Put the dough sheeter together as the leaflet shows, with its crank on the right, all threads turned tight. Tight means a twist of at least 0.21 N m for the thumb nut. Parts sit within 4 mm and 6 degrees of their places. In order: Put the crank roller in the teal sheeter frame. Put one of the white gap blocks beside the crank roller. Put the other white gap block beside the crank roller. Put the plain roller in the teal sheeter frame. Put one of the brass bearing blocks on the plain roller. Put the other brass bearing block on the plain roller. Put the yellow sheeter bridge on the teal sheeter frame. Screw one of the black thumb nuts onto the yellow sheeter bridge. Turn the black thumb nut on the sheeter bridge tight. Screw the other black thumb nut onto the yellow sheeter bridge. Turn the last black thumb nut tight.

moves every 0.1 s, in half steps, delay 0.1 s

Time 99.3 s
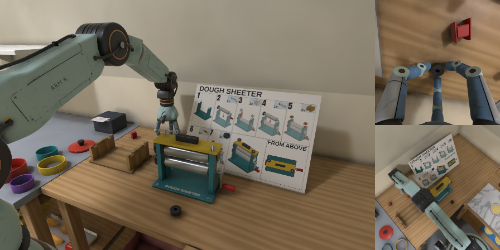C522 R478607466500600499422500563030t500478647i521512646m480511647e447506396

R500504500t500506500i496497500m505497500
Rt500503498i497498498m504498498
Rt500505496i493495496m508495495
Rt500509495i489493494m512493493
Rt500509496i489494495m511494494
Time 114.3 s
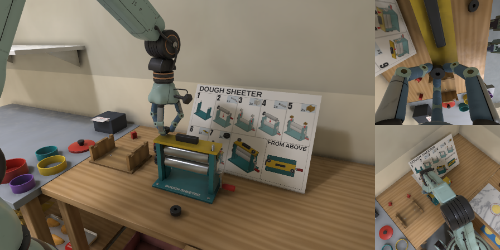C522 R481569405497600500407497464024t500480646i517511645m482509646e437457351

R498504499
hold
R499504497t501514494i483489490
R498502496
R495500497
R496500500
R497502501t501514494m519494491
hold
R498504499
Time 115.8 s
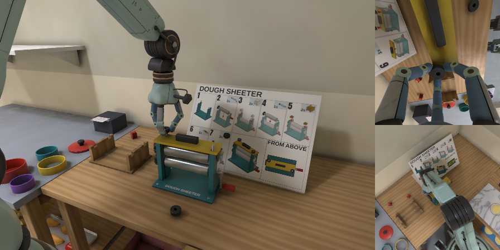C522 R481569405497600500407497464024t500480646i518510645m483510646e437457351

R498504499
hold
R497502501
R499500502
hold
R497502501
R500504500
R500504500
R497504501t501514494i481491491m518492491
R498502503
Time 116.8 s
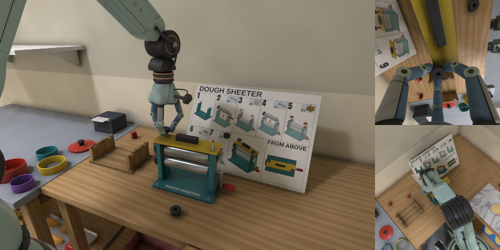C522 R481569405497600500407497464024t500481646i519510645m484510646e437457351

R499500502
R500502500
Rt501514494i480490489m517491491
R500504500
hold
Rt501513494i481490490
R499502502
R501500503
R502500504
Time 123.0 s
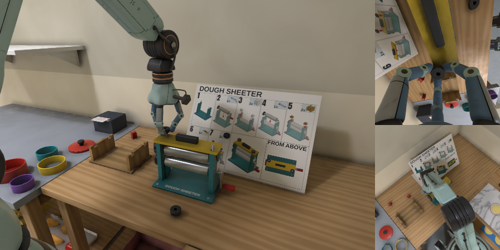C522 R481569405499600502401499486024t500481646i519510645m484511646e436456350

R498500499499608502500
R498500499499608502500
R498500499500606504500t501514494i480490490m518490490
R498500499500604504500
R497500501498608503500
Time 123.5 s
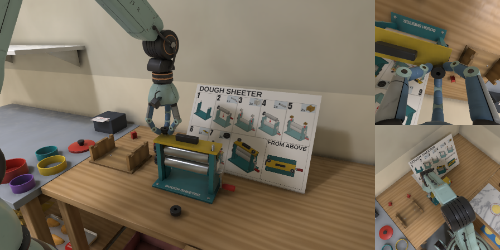C522 R481569405499600502434497575024t500481646i519510646m484511646e436456350

R497500501498608503500
R497500501499606502500
R497500501499606502500t501514494i481491490m518491491
R497500501501606503500
R499500502501606503500t501513494m517491491
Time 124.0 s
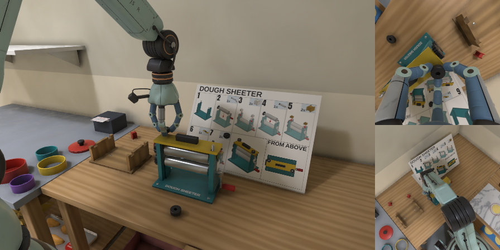C522 R481569405499600502518498598024t500481646i519510646m484510646e436456350

R499500502498608503500
R498500503498606503500t501513494i482492491
R499500502499608502500
R499498502501606503500
R499498502501606503500
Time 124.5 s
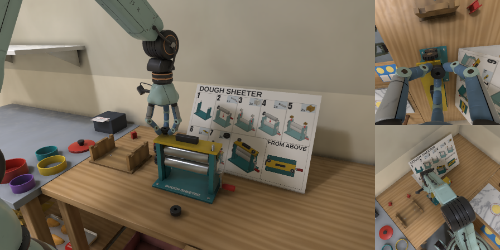C522 R481569405499600502596501529024t500481646i518511646m483510646e436456350

R501500503499608502500t501512494m517491491
R501498503499606502500
R500498500499606502500
R500498500499606502500
R500498500499606502500t501513494i481491490
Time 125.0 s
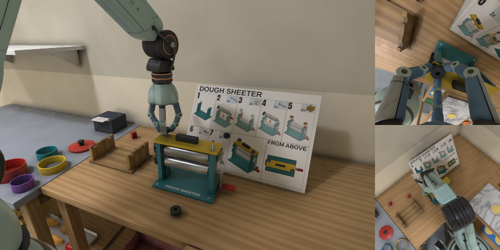C522 R481569405499600502575502434024t500480646i518511646m483510646e436456350

R500498500501606503500t501510496i486493493m513493494
R500498500501608503500t500503499i495498498m505498498
R500498500499606502500t500499500i501501500m499500500
R500498500499606502500t500497500i503502500m497502500
R501500498499590502500t500496500i504503500m496502500
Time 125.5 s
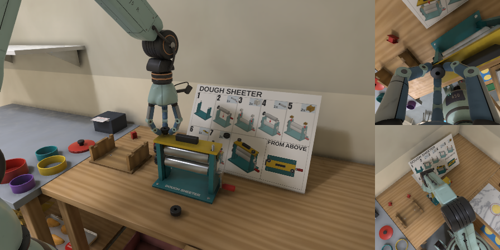C522 R481569405499600502486502401028t500479647i520511646m482511646e436456350

R501500498499516502500
R500500500500434500500i500501500m498501500
R500500500501396498500t500498499i499500500m498501500
R498500499502388497500i500500501m498501500
R498500499502390497500t500498500
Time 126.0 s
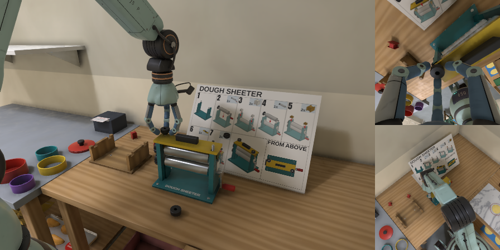C522 R481569405498600502514502401035t500474646i522513646m478513646e436456350

R500500500502390497500
R502500501501390498500
R500500500501388498500
R500500500501388498500
R500500500502390497500
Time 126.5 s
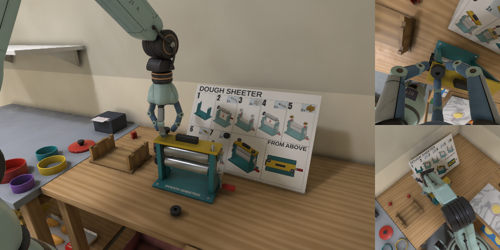C522 R481569405499600502592502462038t500473647i523513647m477513646e436456350

R500500500502390497500
R500500500501388498500
R500500500501388498500
R500500500501390498500
R500500500502388497500
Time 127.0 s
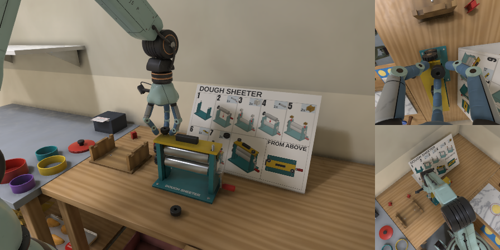C522 R481569405499600502580500560038t500473647i523513647m477513646e436456350

R500500500502388497500
R500500500499388497500
R500500500499388497500
R500500500501388498500
R500500500502388497500
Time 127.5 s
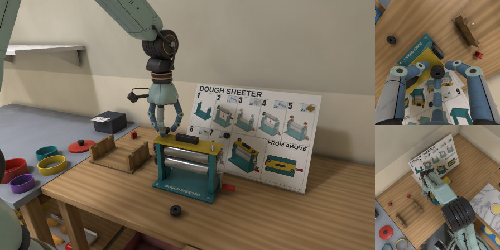C522 R481569405499600502487498599038t500473647i523513647m477513646e436456350

R500500500502390497500
R500500500501390498500
R500500500501388498500
R500500500502386497500
R500500500502388497500
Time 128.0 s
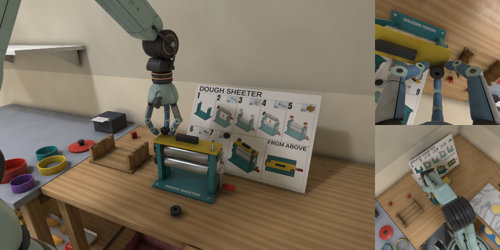C522 R481569405499600502408498539038t500473647i523513647m477513646e436456350

R500500500501388498500t500505500i495497500m504498500
R500500500501390498500
R500500500502398497500t500505500i495497500m504498500
R500500500501434498500t500505500i496498500m504497500
Rt500504499i495497498m504498499
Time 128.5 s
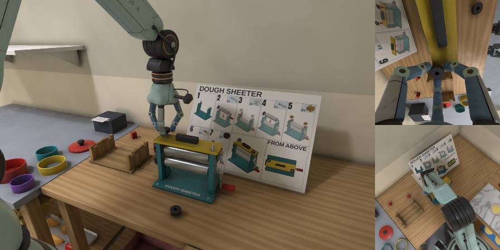C522 R481569405499600502416500445028t500477647i519511647m481511646e436456350

Rt500511495i486491493m513493494
Rt500515492i481488488m518490489
R499500502500506500500t500510495i487491493m512493494
R499500502500542500500t500509496i489492494m510494495
R500498500499582502500t500510496i488492493m511493494
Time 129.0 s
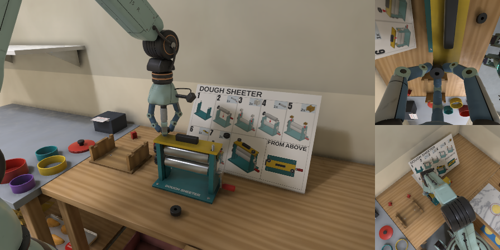C522 R481569405498600502415500447025t500479646i517510646m483511646e436456350

R500498500499600502500i486492493m511492494
R500500500499604502500t500513494i484491491m513491492
R500500500499604502500t500514493i482490489m515489491
R500498500498604503500t500516492i480489488m517488489
R500498500498604503500i480488488m518488489
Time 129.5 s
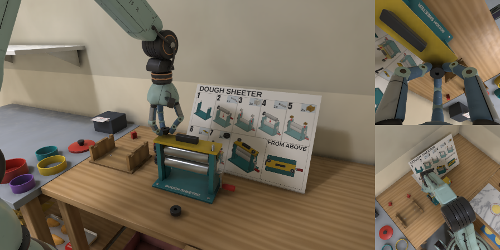C522 R481569405499600502407498536024t500479646i517510646m483510646e436456350

R501498498499604502500t500517492i479488487m519488488
R499498497499604502500i479487487m519487488
R498498499499604502500
R499498497498604503500
R499498497500604504500
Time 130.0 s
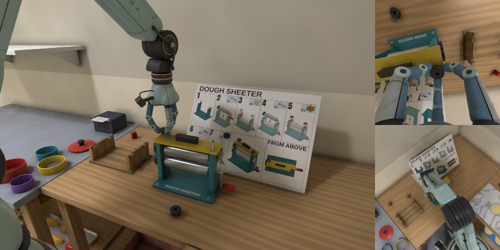C522 R481569405499600502478498598024t500479646i517510646m483510646e436456350

R499498497501604503500
R499498497499604502500
R498498499498604503500
R498498499498604503500
R498498499499604502500
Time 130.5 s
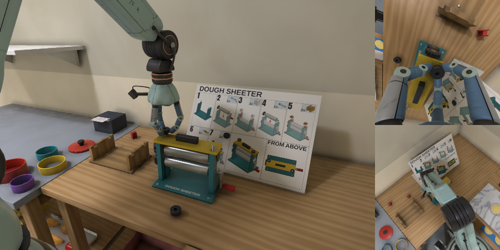C522 R481569405499600502561499579024t500480646i517510646m483511645e436456350

R498498499499604502500
R498498499501602503500
R498498499501604503500
R498498499500606504500
R498498499498604503500m517486489
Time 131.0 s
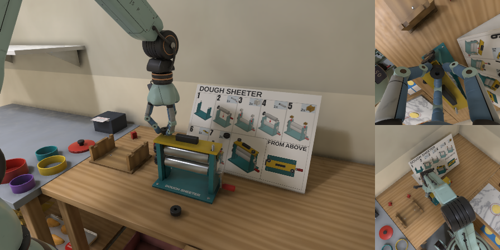C522 R481569405499600502600501494024t500480646i517510646m484511645e436456350

R498498499499602502500
R497498501499604502500
R497498501499606502500
R497498501499604502500t500512495i483490491m513490493
R497498501501604503500t500504499i494497498m505496498
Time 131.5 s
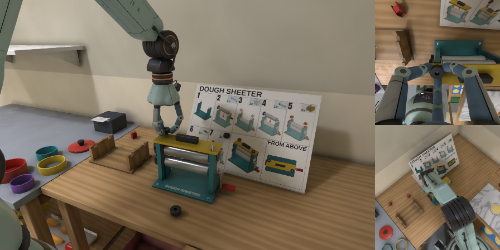C522 R481569405499600502541502409024t500479646i517510646m483510645e436456350

R497498501501602503500t500499500i501500500m499500500
R499500502499604502500t500497500i503502500m497501500
R500500500499590502500t500496499i503502499m496502499
R500500500500514500500m497501500
R500500500501434498500t500499500i503502500
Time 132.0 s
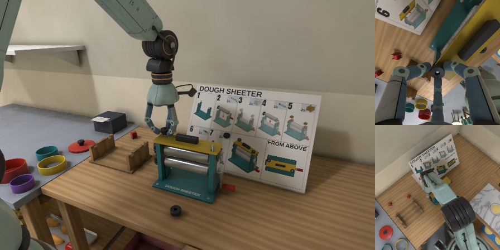C522 R481569405499600502460502408030t500476646i520511647m481512645e436456350

R500500500501396498500t500499501m498501501
R500500500501388498500m498501501
R500500500501386498500
R500500500501388498500t500499500m498500500
R500500500502390497500
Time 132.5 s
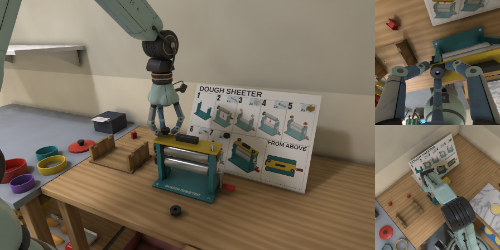C522 R481569405499600502543502410036t500474647i523513646m478513646e436456350

R500500500502388497500m499500500
R500500500501388498500
R500500500501388498500
R500500500501390498500
R500500500501388498500
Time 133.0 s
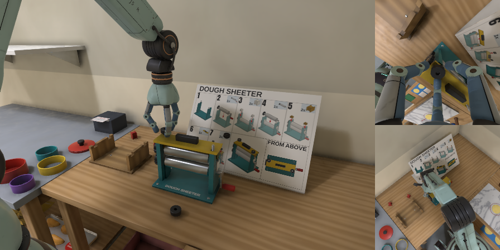C522 R481569405499600502600501502037t500473647i523513646m477513646e436456350

R500500500502388497500
R500500500502390497500
R500500500501388498500
R500500500501388498500
R500500500502388497500
